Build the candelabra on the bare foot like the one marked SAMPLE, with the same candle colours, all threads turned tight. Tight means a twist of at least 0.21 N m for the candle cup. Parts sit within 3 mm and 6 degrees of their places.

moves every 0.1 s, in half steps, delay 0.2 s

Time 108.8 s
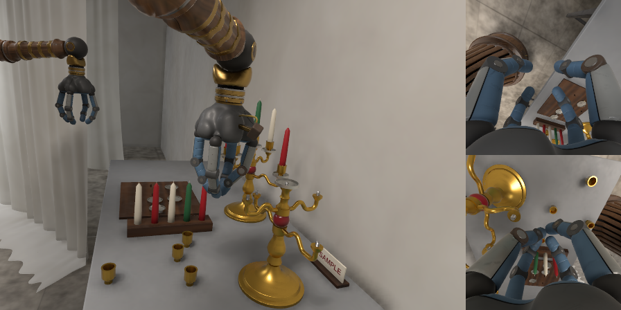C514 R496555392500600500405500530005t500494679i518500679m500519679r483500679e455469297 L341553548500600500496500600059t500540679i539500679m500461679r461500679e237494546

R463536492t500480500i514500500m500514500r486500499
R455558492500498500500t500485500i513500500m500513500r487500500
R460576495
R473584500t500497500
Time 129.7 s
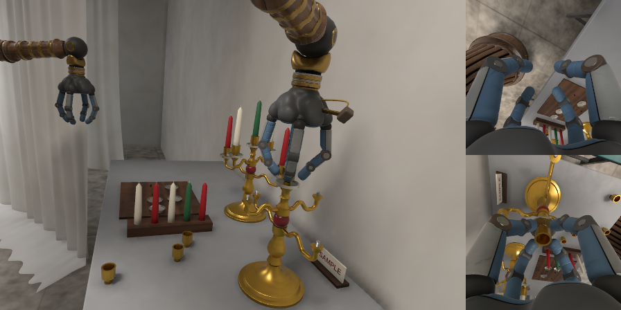C514 R534544400498600502402498521039t500471678i529500678m500529678r470500679e471459317 L341553548500600500496500600059t500540679i539500679m500461679r461500679e237494546

Rt500502500i498500500m500498500r503500500
R498498500500502500500t500504500i496500500m500496500r505500500
R498498498500506500500i496500500r505500500
R498498498500510500500t500504500i496500500m500496500r505500500
R498498498500516500500t500504500i496500500m500496500r505500500
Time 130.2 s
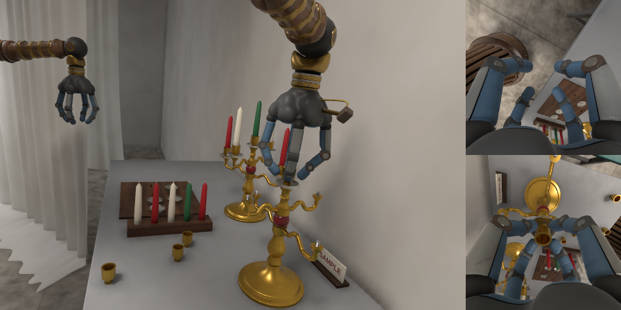C514 R534544400498600502402498521035t500473678i528500679m500527678r473500679e471459317 L341553548500600500496500600059t500540679i539500679m500461679r461500679e237494546

R498498500500546500500t500504500i496500500m500496500r506500499
R498498498498578500500t500499500i495500500m500496500r500499499e501506504
R498498498498592502500t500501499i498500499m499498499r503499498
R498498498498594502500t500506497i493500496m499493496r509499496e504504507
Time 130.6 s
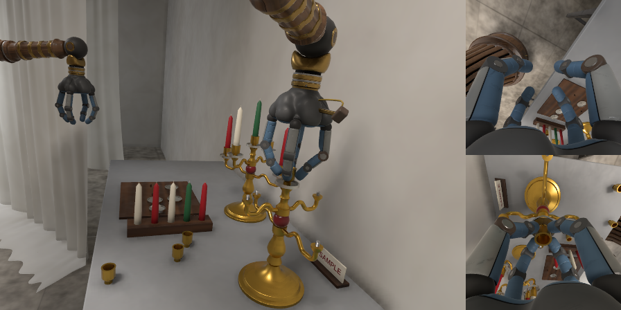C514 R534544400498600502408497540027t500476679i524500679m501523679r477501680e471460317 L341553548500600500496500600059t500540679i539500679m500461679r461500679e237494546

R498498498498592500500t500510496i488501493m499488493r516499493
R498496498498592500500t500510495i486501492m500486492r517499491
R498496498498594502500r516499492e504506507
R496496499498594502500m499486493
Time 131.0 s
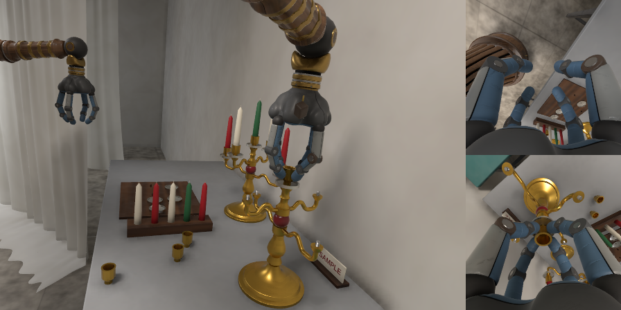C514 R534544400498600502457497590025t500477678i522500678m500522678r477501679e471461317 L341553548500600500496500600059t500540679i539500679m500461679r461500679e237493546

R496496499498592502500
R498496498498592502500e504508509
R498496498498594502500
R496496499498594502500e504504507
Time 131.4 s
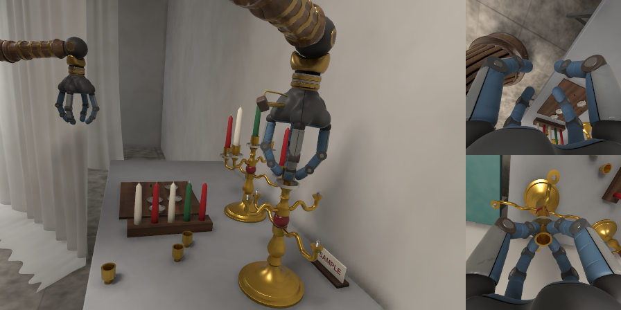C514 R534544400498600502527498596025t500478678i522500678m501522678r478501679e470464317 L341553548500600500496500600059t500540679i539500679m500461679r461500679e237494546

R496496499498592502500
R498496498498592502500
R496496499498594502500e502512508
R496496499498594502500
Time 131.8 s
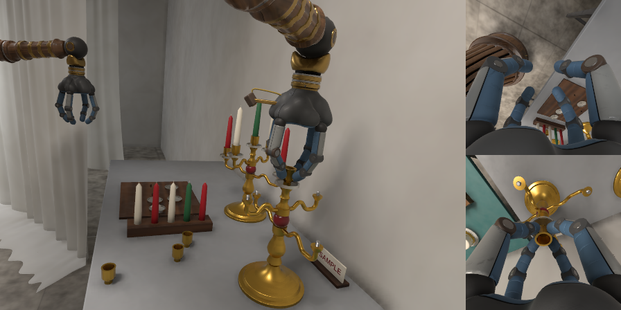C514 R534544400498600502584500554025t500478678i522500678m501522678r478501679e470465317 L341553548500600500496500600059t500540679i539500679m500461679r461500679e237494546

R496496499498592502500e501510506
R496496499498592502500
R496496499498592502500e502512508
R496496499498594502500
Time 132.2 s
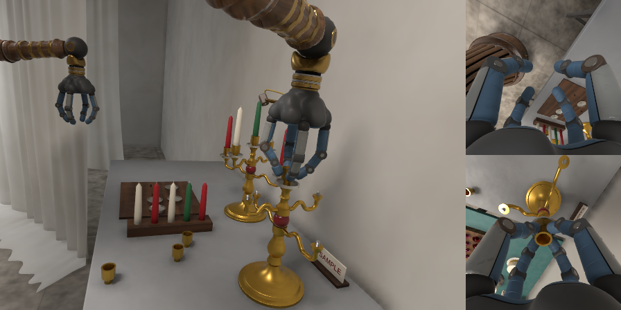C514 R534544400498600502599502485025t500478678i522500678m501522678r478501679e469468317 L341553547500600500496500600059t500540679i539500679m500461679r461500679e237493546

R496496499498594500500e501510506
R496494499498592500500
R496494499498592502500
R496496499498594502500e500516508
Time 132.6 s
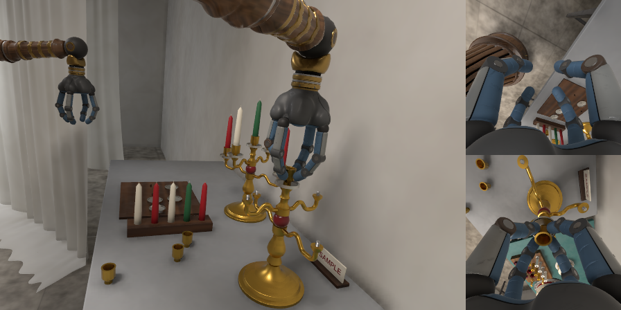C514 R534544400498600502564503424025t500478678i522500678m501522678r478501679e469470317 L341553547500600500496500600059t500540679i539500679m500461679r461500679e237494546

R496496499498594502500
R496494499498592500500e499514506
R496494501498568500500
R496496501500530500500
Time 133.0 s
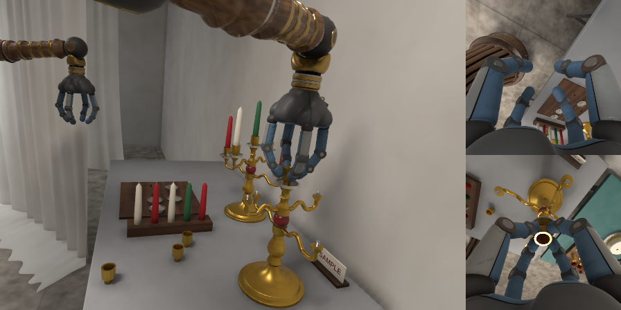C514 R534544400498600502498502400025t500477678i522499678m501521678r478500679e468474318 L341553547500600500496500600059t500540679i539500679m500461679r461500679e237493546

hold
Rt500508496i488502494m498489494r513499494
Rt500507497i490502495m498491496r510499495
R498494498500496500500t500503499i495501498m499496498r505500498
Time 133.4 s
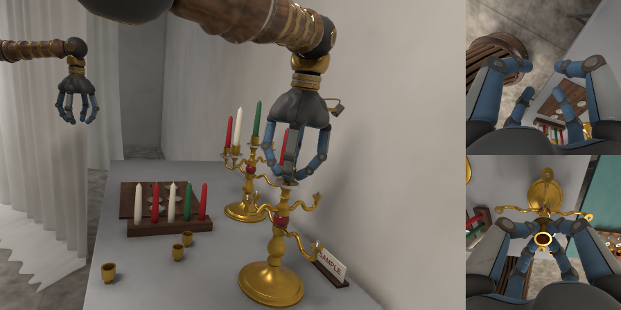C514 R534544400498600502467501406025t500477678i522499678m501521678r478500679e468476318 L341553547500600500496500600059t500540679i539500679m500461679r461500679e237493546

R496494499500494500500t500500499i500499500m501500500r500501500
R496496499500486500500t500499500i501499500m501501500r499500500
R498496498500476500500t500499499i501500499m501501499r499500499
R498496500502454500500t500498499i502500499m500502499r498500499e507486505
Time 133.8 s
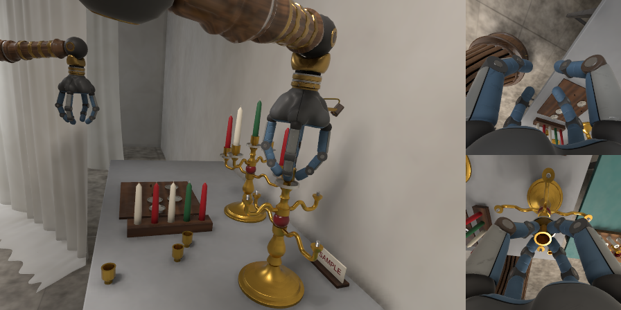C514 R534544400498600502470501405027t500476679i523500679m500522678r477500680e468476318 L341553548500600500496500600059t500540679i539500679m500461679r461500679e237493546

R498498500502426498500t500497500i503500500m500503500r497500500
R498498500502410498500t500496500i504500500m500504500r496500500e504484501
R496498499502406498500t500498500i502500500r496500500
R498498498502404498500i502500501m500503501r497500500e504484501
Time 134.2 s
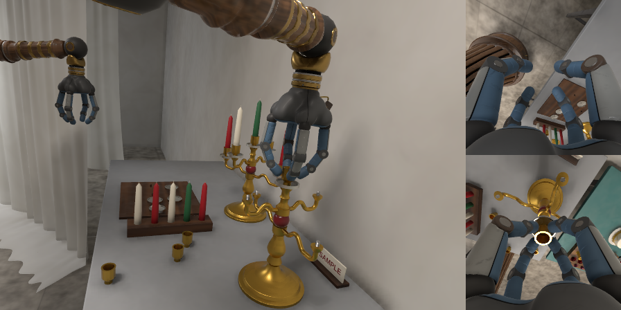C514 R534544400498600502506502400031t500474678i526500678m501525678r475500679e469474318 L341553548500600500496500600059t500540679i539500679m500461679r461500679e237494546

R498498500502404500500t500499501m499502501
R498498500502404500500e505484503
R498498498502406498500
R498496498502406498500m500501500e505486503
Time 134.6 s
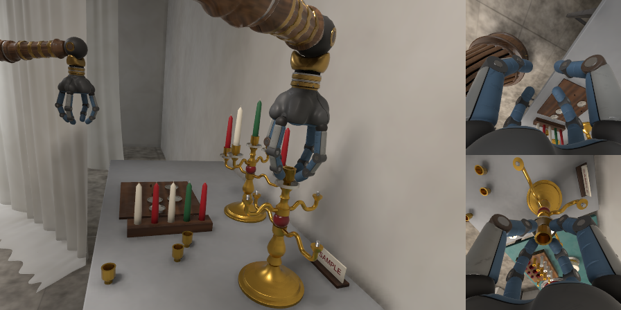C514 R534544400498600502572502430037t500471678i529500679m501528679r471500679e469470318 L341553547500600500496500600059t500540679i539500679m500461679r461500679e237494546

R496498499502408500500
R498498498502408500500e505488505
R498498500502408498500
R498496500502410498500e506490507
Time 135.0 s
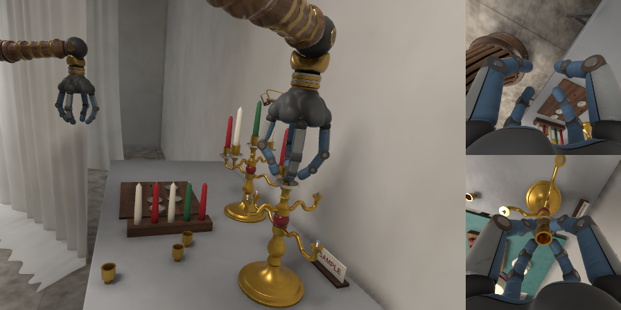C514 R533544400498600502600502496039t500471679i529500679m500529679r471500679e470467317 L341553548500600500496500600059t500540679i539500679m500461679r461500679e237494546

R498498500502410500500
R498498498502410500500e506490507
R496498499502410498500
R498496498502410498500e502488502
